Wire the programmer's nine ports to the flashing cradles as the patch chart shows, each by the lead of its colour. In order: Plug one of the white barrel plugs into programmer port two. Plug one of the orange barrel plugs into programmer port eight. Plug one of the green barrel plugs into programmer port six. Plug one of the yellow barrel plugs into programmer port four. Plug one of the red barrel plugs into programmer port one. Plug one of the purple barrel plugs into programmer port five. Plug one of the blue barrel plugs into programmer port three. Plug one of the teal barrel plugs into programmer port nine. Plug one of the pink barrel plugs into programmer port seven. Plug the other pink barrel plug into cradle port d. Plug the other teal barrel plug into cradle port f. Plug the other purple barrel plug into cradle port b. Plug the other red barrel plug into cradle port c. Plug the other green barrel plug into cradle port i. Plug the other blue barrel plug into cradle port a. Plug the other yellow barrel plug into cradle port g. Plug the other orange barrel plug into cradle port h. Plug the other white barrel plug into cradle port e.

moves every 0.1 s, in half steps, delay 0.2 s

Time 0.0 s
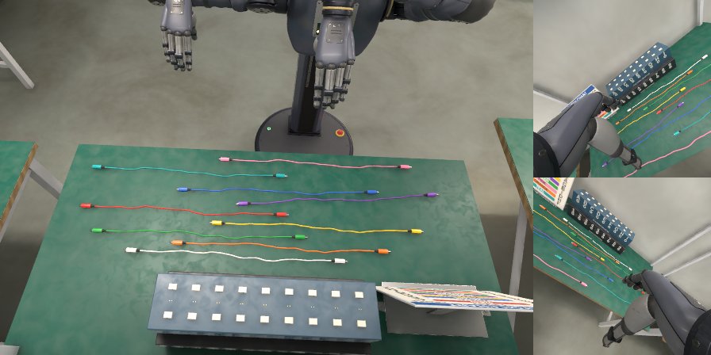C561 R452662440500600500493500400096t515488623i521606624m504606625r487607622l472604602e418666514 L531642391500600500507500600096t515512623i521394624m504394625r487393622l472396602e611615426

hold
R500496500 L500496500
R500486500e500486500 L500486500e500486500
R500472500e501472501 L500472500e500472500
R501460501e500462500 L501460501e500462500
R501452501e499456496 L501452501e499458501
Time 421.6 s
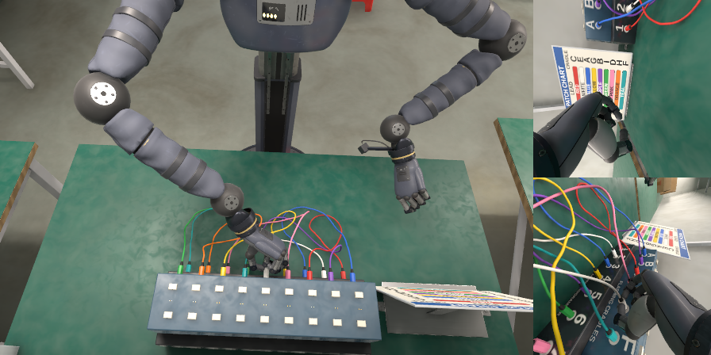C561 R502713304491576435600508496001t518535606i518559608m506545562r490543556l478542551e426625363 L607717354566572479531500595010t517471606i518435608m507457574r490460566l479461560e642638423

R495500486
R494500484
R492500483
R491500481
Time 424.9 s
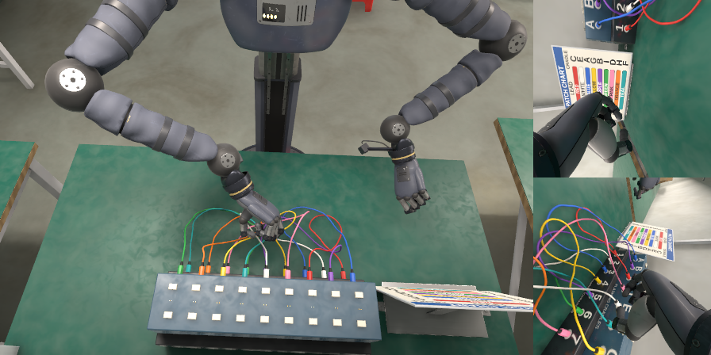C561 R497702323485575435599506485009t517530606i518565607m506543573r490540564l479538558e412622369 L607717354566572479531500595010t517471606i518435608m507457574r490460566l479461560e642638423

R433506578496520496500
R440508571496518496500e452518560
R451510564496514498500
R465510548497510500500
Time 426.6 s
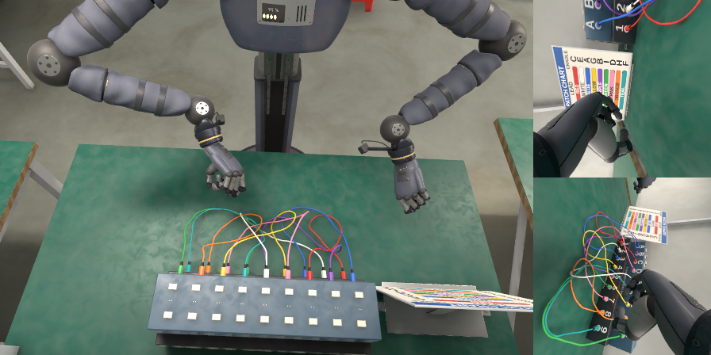C561 R474703352473572436592500461009t517530606i518565607m506543574r490540566l479539560e392631393 L607717354566572479531500595010t517471606i518435608m507457574r490460566l479461560e642639423

done
